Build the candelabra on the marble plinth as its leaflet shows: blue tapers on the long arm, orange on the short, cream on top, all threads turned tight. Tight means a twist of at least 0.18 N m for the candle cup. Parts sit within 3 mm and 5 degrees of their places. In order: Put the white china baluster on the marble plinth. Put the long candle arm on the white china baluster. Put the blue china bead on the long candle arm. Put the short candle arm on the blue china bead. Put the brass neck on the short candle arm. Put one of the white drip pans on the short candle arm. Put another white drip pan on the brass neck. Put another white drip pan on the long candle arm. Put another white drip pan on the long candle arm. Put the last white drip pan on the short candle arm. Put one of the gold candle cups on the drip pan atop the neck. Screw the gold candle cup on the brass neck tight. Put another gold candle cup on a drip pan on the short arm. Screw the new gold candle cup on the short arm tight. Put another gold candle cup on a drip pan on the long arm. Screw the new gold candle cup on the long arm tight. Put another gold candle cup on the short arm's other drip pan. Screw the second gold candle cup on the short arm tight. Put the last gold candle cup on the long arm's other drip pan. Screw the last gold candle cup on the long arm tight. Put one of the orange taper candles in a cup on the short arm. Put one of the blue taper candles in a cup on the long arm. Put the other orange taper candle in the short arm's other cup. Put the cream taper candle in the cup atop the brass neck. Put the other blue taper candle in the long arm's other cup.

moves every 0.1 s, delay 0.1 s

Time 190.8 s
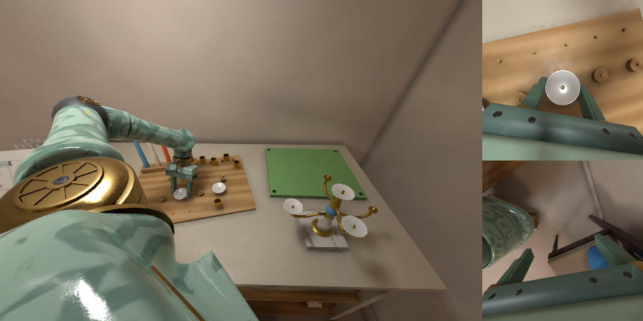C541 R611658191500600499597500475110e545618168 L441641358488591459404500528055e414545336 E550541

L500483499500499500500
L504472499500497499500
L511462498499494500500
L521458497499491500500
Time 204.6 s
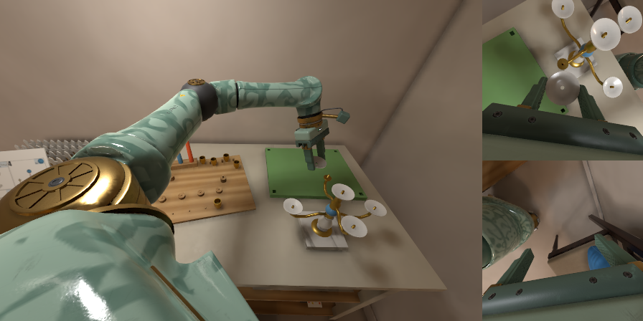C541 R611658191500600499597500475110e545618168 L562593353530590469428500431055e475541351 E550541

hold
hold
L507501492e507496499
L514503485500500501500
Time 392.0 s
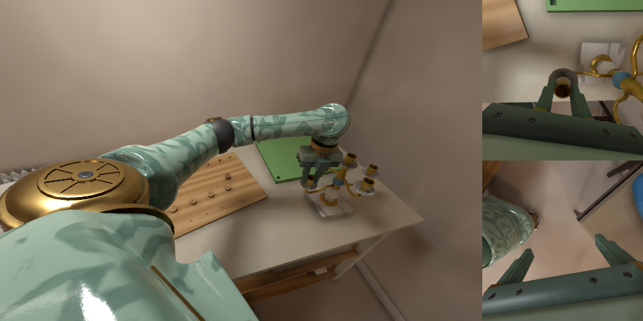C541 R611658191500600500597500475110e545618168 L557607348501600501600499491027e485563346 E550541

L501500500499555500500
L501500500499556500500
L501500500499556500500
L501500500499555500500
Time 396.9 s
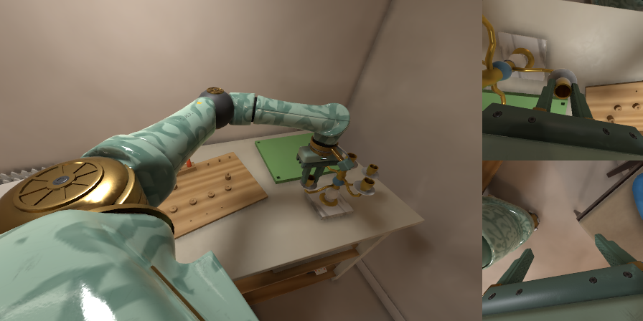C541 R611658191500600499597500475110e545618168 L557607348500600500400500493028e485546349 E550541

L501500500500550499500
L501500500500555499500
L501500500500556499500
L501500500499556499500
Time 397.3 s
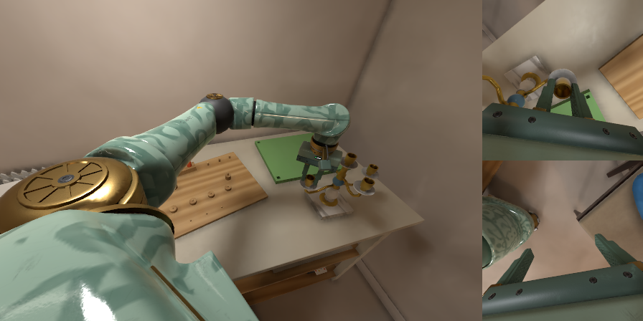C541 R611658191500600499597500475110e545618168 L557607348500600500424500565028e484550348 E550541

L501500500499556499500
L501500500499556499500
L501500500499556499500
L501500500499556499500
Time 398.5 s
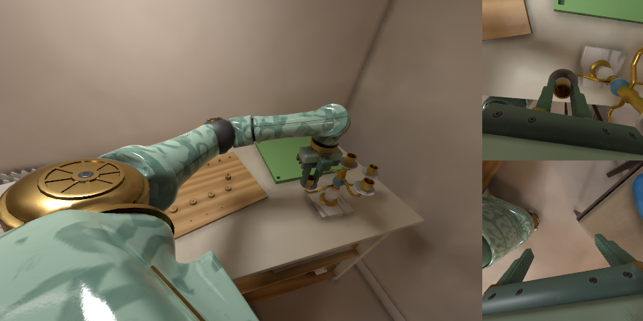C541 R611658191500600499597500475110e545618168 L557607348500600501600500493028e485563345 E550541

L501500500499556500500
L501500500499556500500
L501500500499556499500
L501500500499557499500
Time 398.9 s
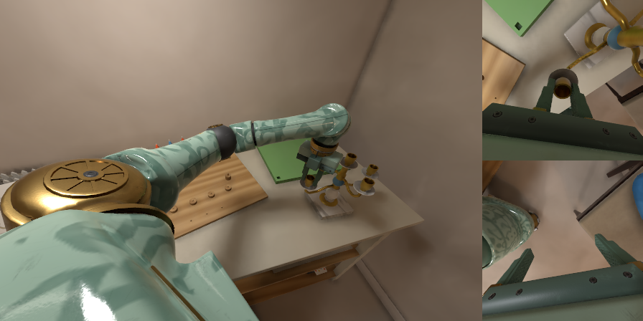C541 R611658191500600499597500475110e545618168 L557607348500600500563500422028e486567344 E550541

L501500499500557499500
L500500499500556499500
L500500499499544499500e503512494
L500500499499523500500
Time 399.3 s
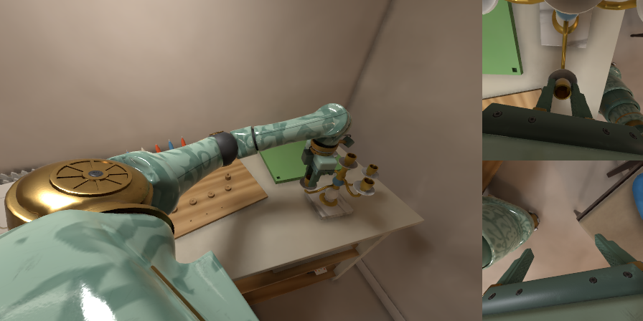C541 R611658191500600499597500475110e545618168 L557607348500600500498500400029e487570342 E550541

hold
L499500500500502500500
hold
hold
L499500500500507500500
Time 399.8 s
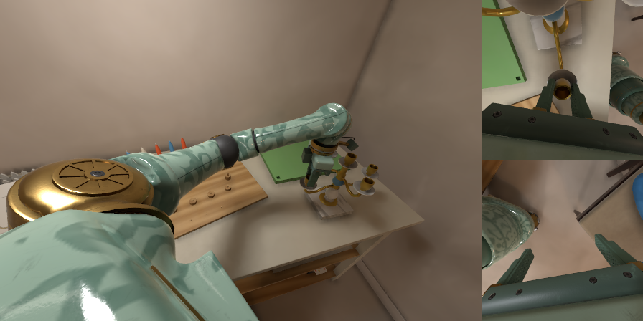C541 R611658191500600499597500475110e545618168 L557607348500600500486500401028e487572341 E550541

L499500500500512500500
L500500500500509500500
L500500500
hold
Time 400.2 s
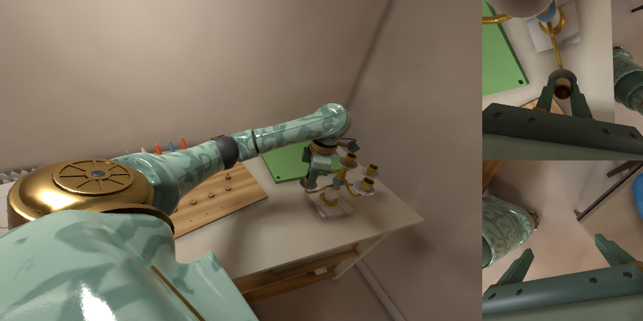C541 R611658191500600499597500475110e545618168 L557607348500600500476500403028e488573341 E550541

hold
L500500500499510500500
L500500500499518500500
L500500500500514500500
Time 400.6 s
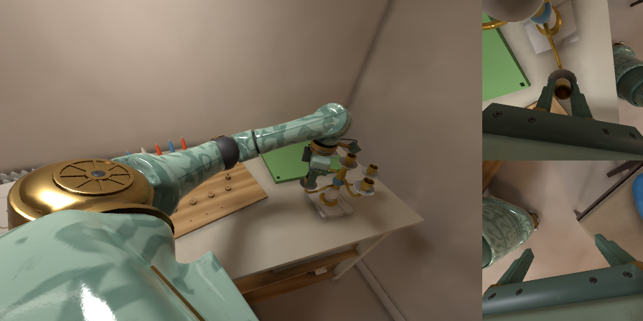C541 R611658191500600500597500475110e545618168 L557607348500600500463500407028e488573340 E550541

L499500500
hold
hold
L499500500500502500519
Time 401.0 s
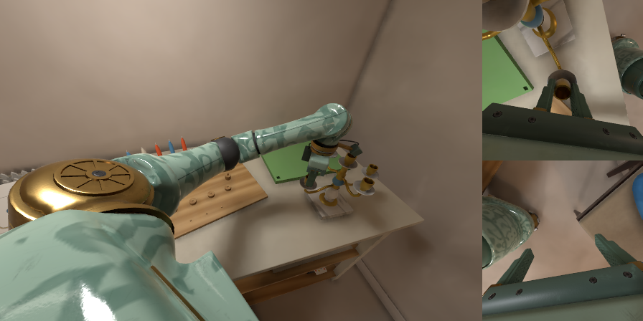C541 R611658191500600500597500475110e545618168 L557607348500600500460500408027e488573340 E550541

hold
hold
hold
L500499500500488500500
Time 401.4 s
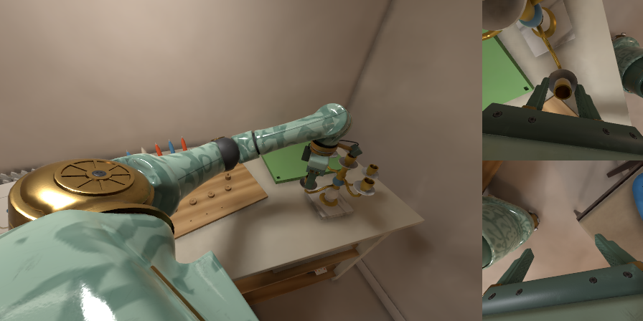C541 R611658191500600499597500475110e545618168 L557607348500600500459500409046e488573340 E550541

L500499500500465500500
L499500500500450500500
L499500500500445500500e496492505
L500499499500445500500
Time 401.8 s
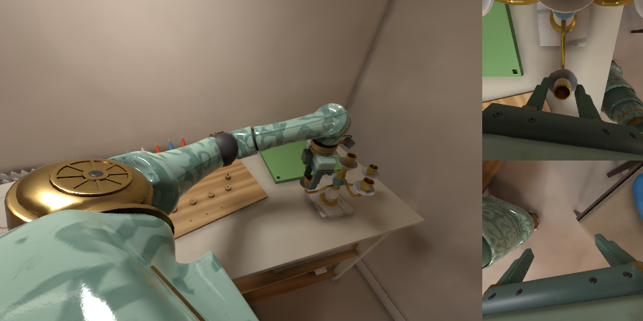C541 R611658191500600499597500475110e545618168 L557607348500600500522500403046e487570342 E550541

L500499500500445500500
L500499500500445500500
L500499500500445500500
L499499500501445500500
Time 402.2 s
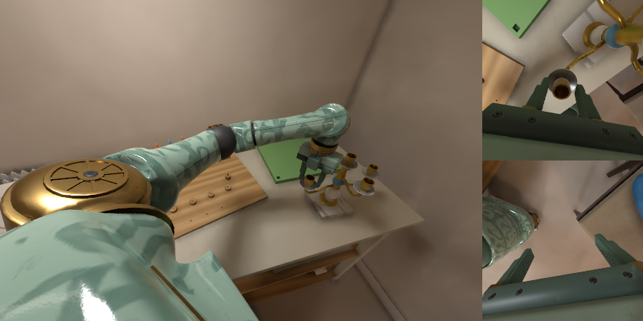C541 R611658191500600499597500475110e545618168 L557607348501600500587499451046e485565345 E550541

L499500500500445501500
L500499500500445500500e500492502
L500499500500445500500
L499494500500457500500
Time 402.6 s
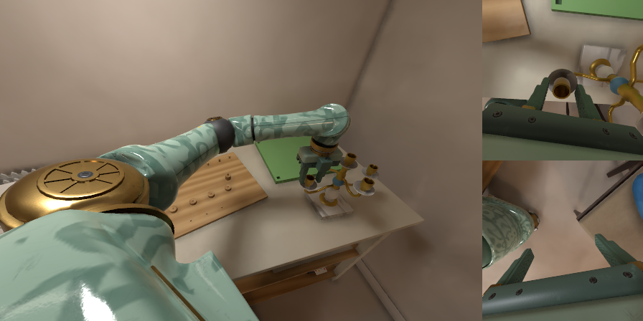C541 R611658191500600499597500475110e545618168 L557608348501600500595499531046e485561346 E550541

L498484501500480500500
L490479504500495500500
L476480509
L462486515
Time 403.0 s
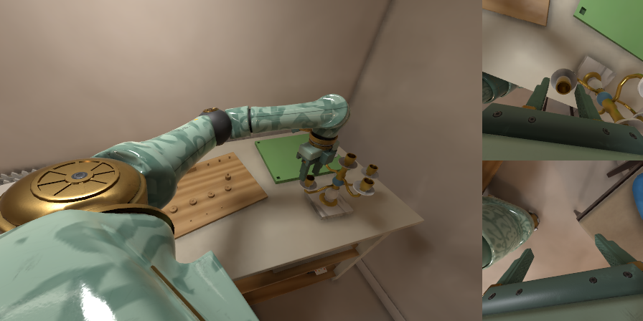C541 R611658191500600500597500475110e544618168 L552600350501600501587499549046e479556349 E550541

L454493518
L450499519501501501500
L448502518503501503500
L447504517504500504500
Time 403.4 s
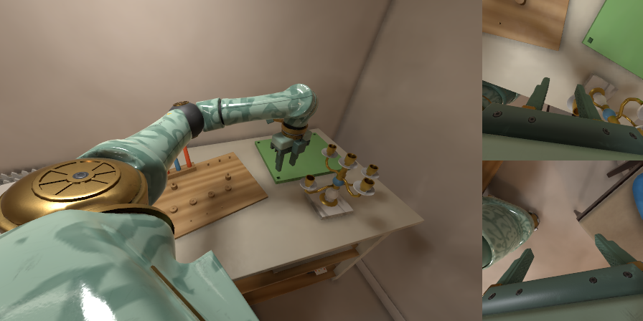C541 R611658191500600500597500475110e545618168 L531599358500600503588499548046e460554351 E550541

L447505517505500504500
L447506516506501504500
L447506515506501504500
L447507515507500504500
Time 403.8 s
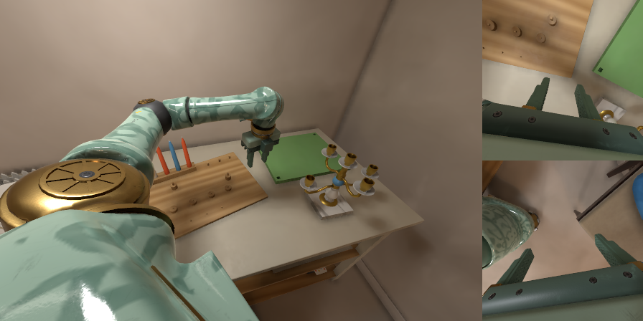C541 R611658191500600500597500475110e545618168 L508601365495599512588499548046e440551348 E550541

L447507514508500505500
L446506513509500506500
L446505513510500506500
L446505512511500506500
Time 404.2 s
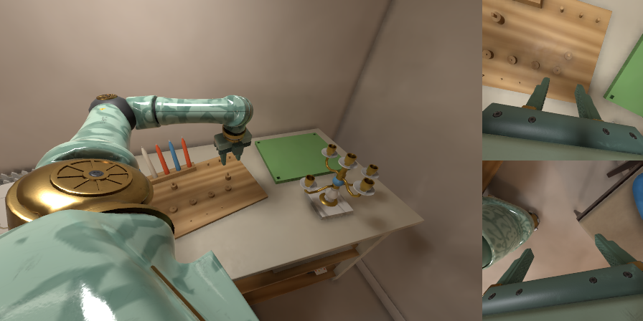C541 R611658191500600500597500475110e545618168 L488604370488597523588500548046e426547343 E550541

L446505511512500506500
L446505511512500507500
L446505510512500507500
L446505509512500506500
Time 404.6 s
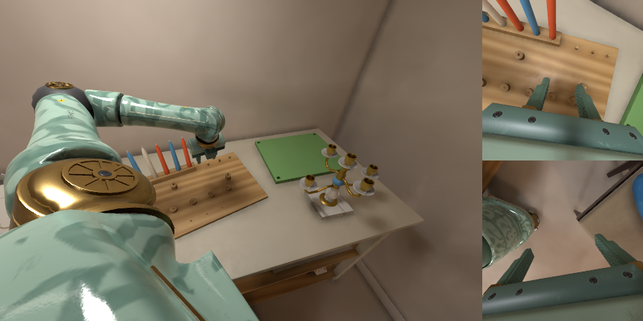C541 R611658191500600500597500475110e545618168 L461607375478588542588500548046e408535331 E550541

L445504508511500506500
L446503507510500506500e482480476
L448503506510500506500e486483478
L453503504509500505500e488486480
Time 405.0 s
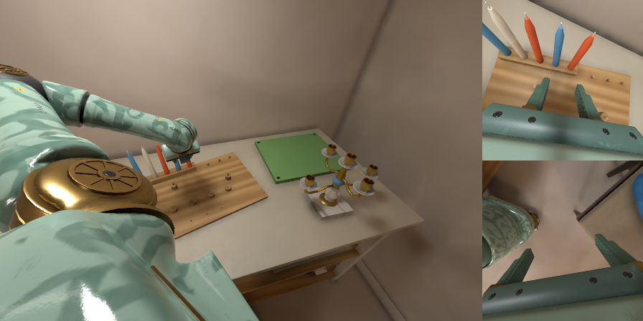C541 R611658191500600500597500475110e545618168 L438609379471578555588500547046e401526321 E550541

L459503503507500504500
L467502502506500503500
L474502502504500502500
L484501502503500501500
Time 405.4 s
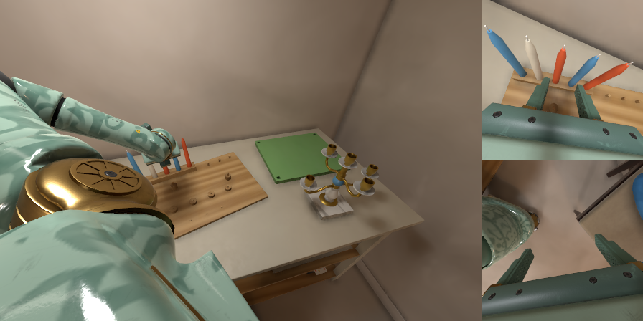C541 R611658191500600500597500475110e545618168 L423610380467572562588500547046e398522315 E550541

L493501501
L499500500
hold
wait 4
L501500500
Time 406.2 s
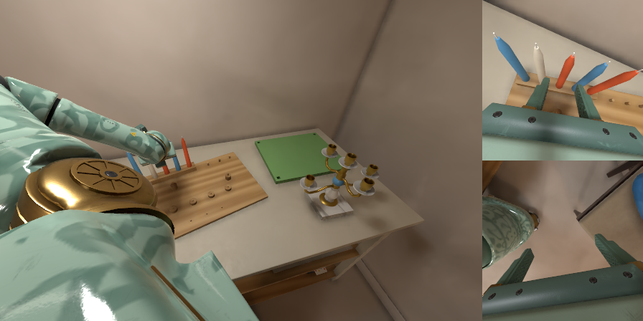C541 R611658191500600499597500475110e545618168 L422610380467571562588499547046e397522315 E550541

hold
hold
hold
L497505506500500501487
L494512512
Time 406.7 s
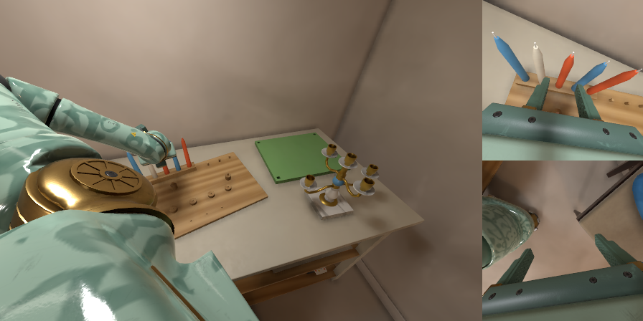C541 R611658191500600500597500475110e545618168 L422611380467571562588499547046e398522316 E550541

L493516516
L492517517
L493514514
L494511510
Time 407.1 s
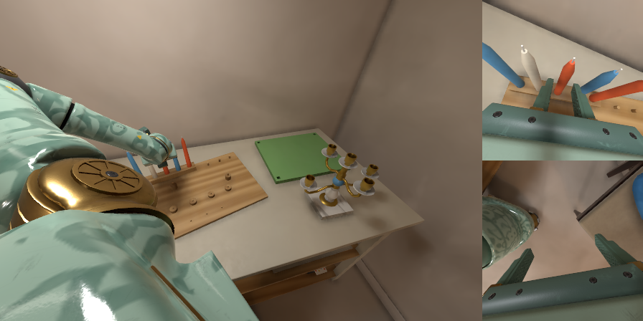C541 R611658191500600499597500475110e545618168 L419618387466571562588500547033e400527321 E550541

L497506505
hold
hold
hold
hold
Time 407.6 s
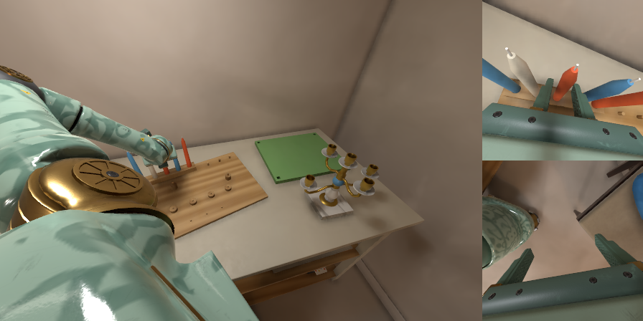C541 R611658191500600499597500475110e545618168 L417620389466571562588500547033e401528322 E550541

L500499500500500500478
hold
hold
hold
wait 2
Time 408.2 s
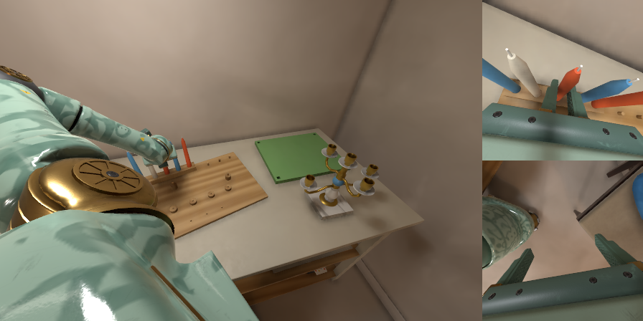C541 R611658191500600499597500475110e545618168 L418620389466571562588500547017e401527322 E550541

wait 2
L499494500
L500484500
L501472498e492488485
L504463495e491485481
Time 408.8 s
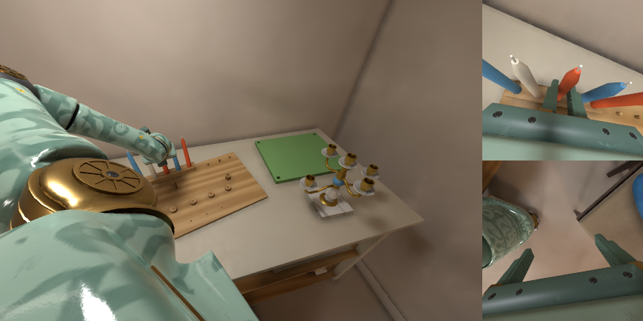C541 R611658191500600499597500475110e545618168 L418615389466571562588500547016e399524318 E550541

L510458491e493482481
L518456488e495482483
L526457488e498487489
L533459491e502492498
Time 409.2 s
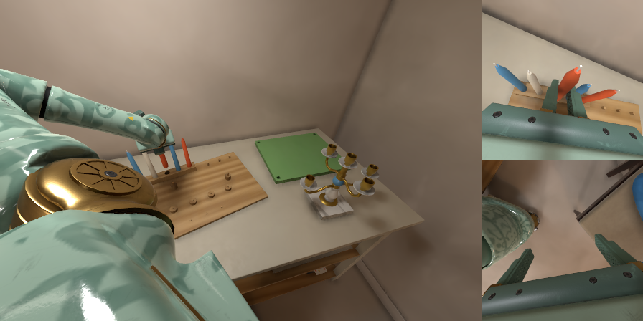C541 R611658191500600499597500475110e545618168 L422599386467571562588500547016e397518312 E550541

L539464495e506499509
L543469498
L547474500499500500500
L550478502498502499500
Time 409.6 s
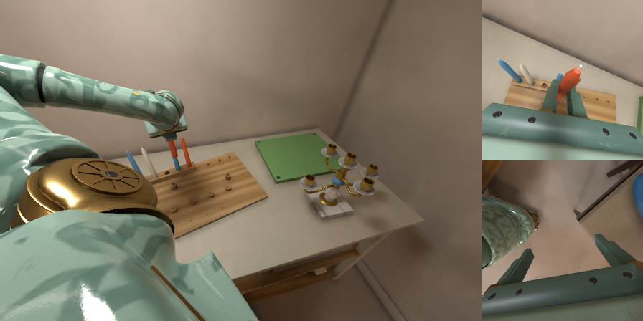C541 R611658191500600499597500475110e545618168 L440582383466571562588500547016e401518318 E550541

L552482503496505498500
L554485503493508497500
L555487502492510496500
L555489502492512496500
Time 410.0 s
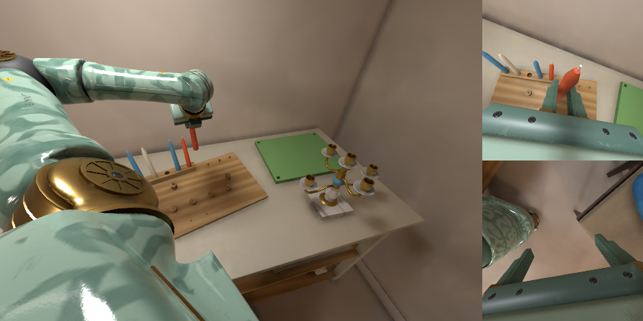C541 R611658191500600499597500475110e545618168 L460575384472575560591501541016e407526328 E550541

L556490502493513497500
L556492501494514498500e547549530
L557492501496515499500
L557492500500516499500
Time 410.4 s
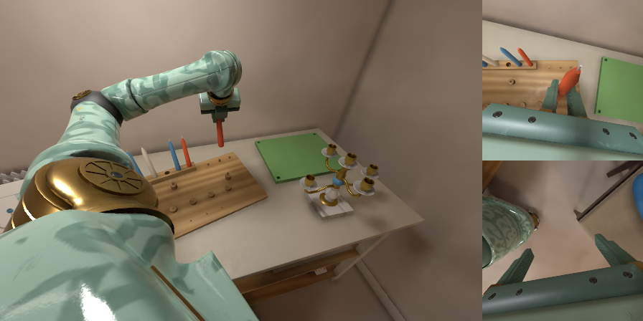C541 R611658191500600499597500475110e545618168 L487570385488583554598501520016e429549344 E550541

L556493499503515499500e542512514
L556493499506514500500e541504512
L556492499508514499500
L556494497509513498500e541510505
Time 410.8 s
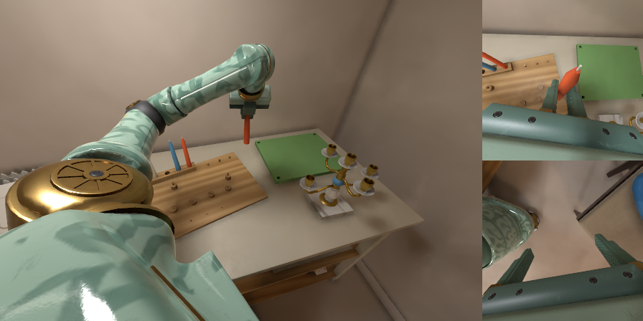C541 R611658191500600499597500475110e545618168 L511567385500581559600501498016e448554350 E550541

L556494496509512498500e541509502
L555494495509511498500
L555495493508508498500
L554496491
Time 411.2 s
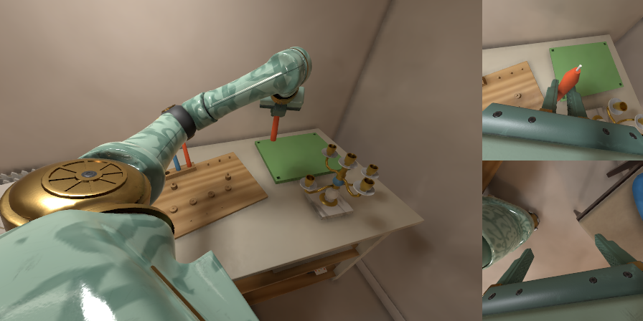C541 R611658191500600499597500475110e545618168 L535564384512573567598500482016e467558350 E550541

L553496490502502499500
L553497488
L552497486
L551498485501500499500
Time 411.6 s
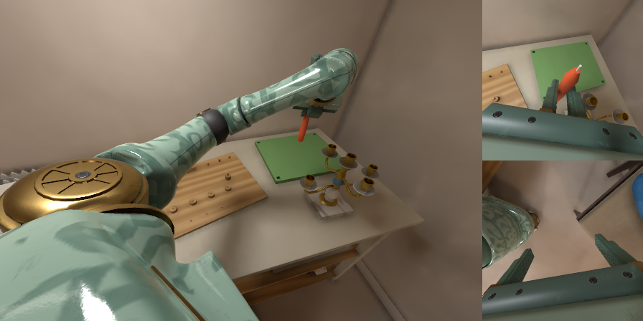C541 R611658191500600499597500475110e545618168 L559563379514572568598501479016e490556345 E550541

L550498484
L549498482
L544498482
L537499484
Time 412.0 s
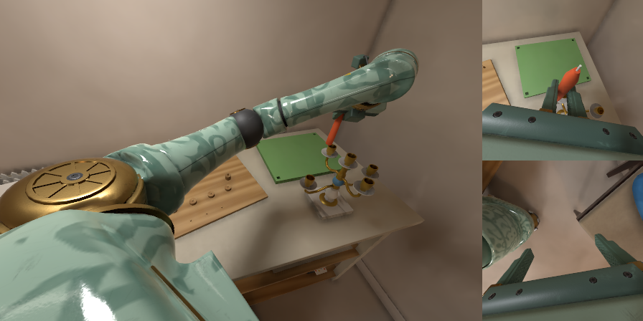C541 R611658191500600499597500475110e544618168 L580562372514571569598501480016e508551336 E550541

L528501488e524496480
L520504492
L512505496
L504503499
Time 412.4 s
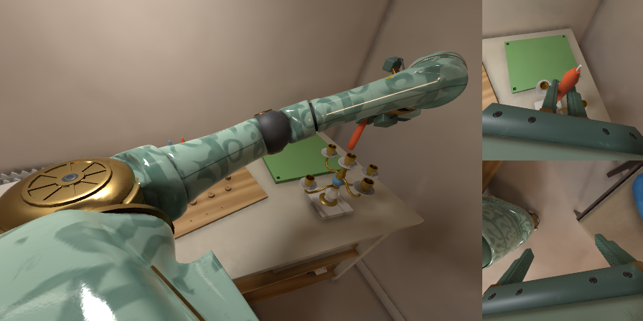C541 R611658191500600499597500475110e544618168 L592563367514571569598500479016e516550329 E550541

hold
hold
hold
hold
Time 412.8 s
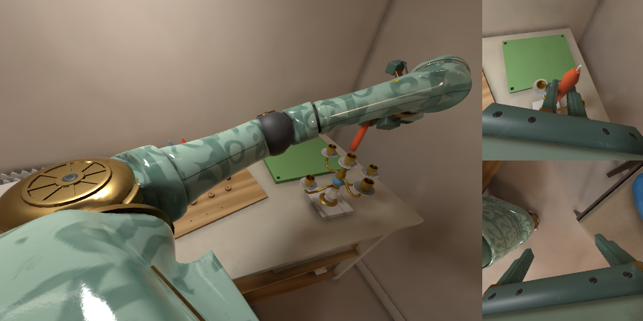C541 R611658191500600499597500475110e545618168 L592563367515571569598500479016e516550329 E550541

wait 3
L488501511
L477502521
L475503524
L480504519
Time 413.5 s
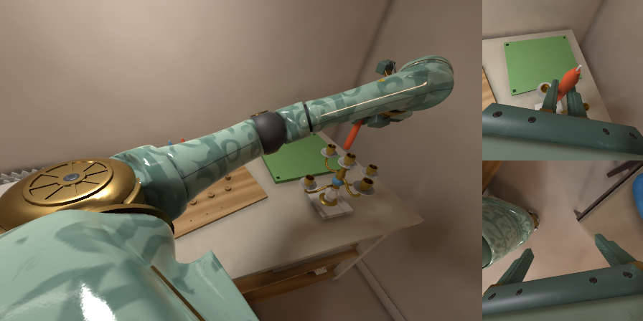C541 R611658191500600500597500475110e544618168 L587564372515571569598500479016e512552333 E550541

L488505511
L494504505
L497505502
L498506501
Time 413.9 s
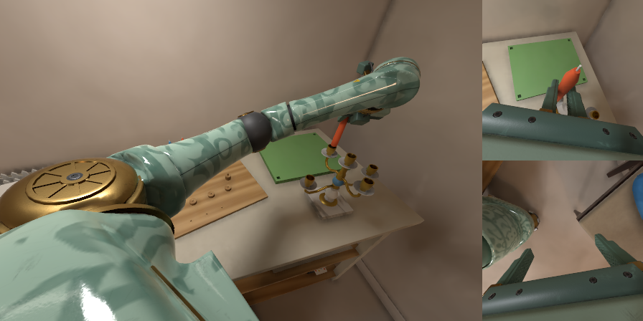C541 R611658191500600500597500475110e545618168 L582566377515571569598500479016e506554337 E550541

L499506500
L500505500
hold
hold
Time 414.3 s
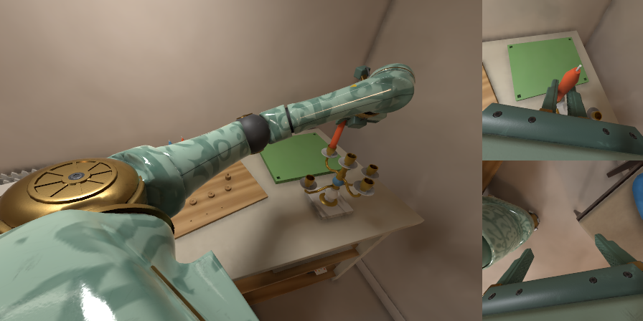C541 R611658191500600499597500475110e545618168 L581569378515571569598500479016e506556337 E550541

L499500499
hold
hold
L500504500
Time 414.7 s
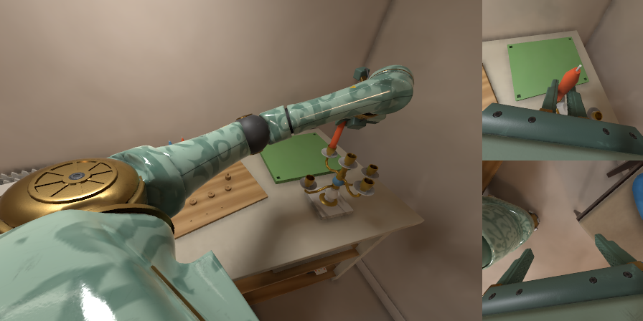C541 R611658191500600499597500475110e545618168 L581569378515571569598500479016e505556337 E550541

L500509500
L499510499
L499508499
hold
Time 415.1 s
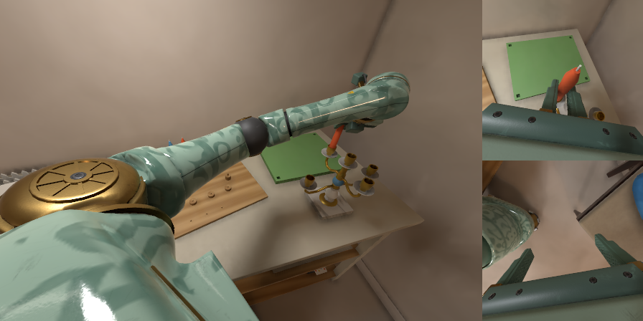C541 R611658191500600499597500475110e545618168 L581573378515570569598500479016e505558337 E550541

L500502500
hold
hold
L500502500500500500519
hold
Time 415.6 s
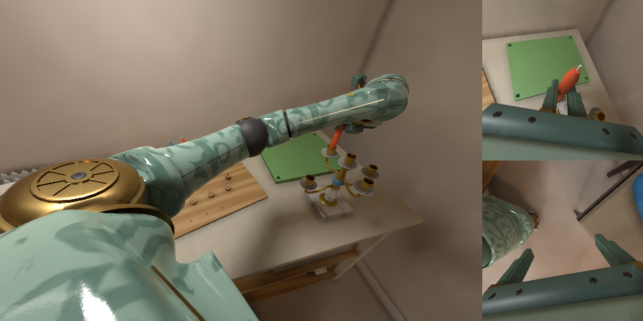C541 R611658191500600500597500475110e545618168 L581573378515570569598500479034e505558337 E550541

hold
hold
L498494495
L497488489
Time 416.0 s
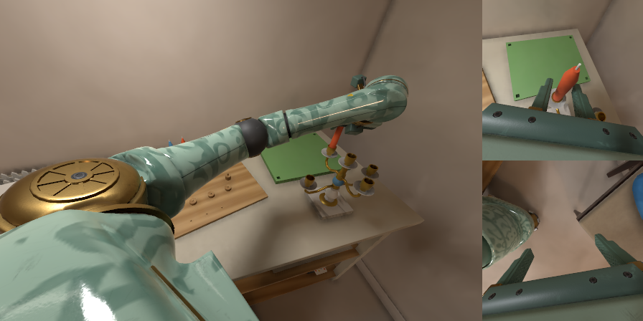C541 R611658191500600499597500475110e545618168 L581573377515570569598500479035e505558337 E550541

L491483484
L482481480
L470487485
L458499495
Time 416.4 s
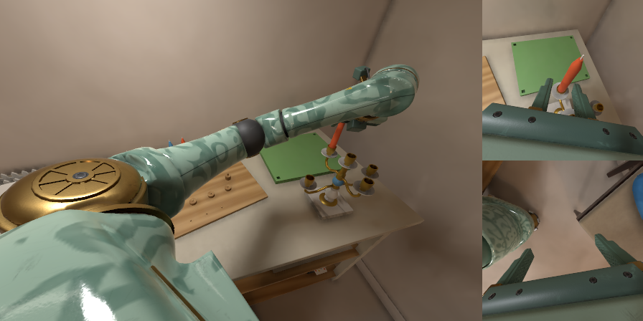C541 R611658191500600500597500475110e544618168 L576566370516570570598499479035e503559338 E550541

L450508504e455508521
L448514508e447500523
L448516509
L449517509
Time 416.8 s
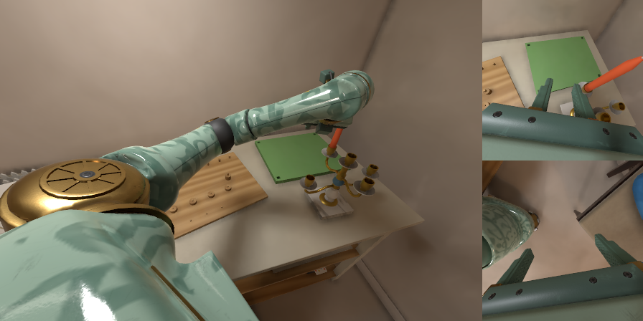C541 R611658191500600500597500475110e545618168 L552571372516570570598499479035e479563347 E550541

L449517509
L449518510
L449518510
L449518509498499501500
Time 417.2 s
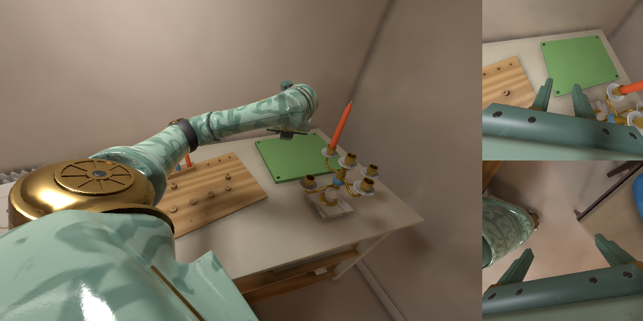C541 R611658191500600500597500475110e545618168 L533577375515570570598499479035e461565349 E550541

L449518508497497501500
L449518508495495502500e449486491
L449518508493494502500e452482488
L449518507493493501500e455470487
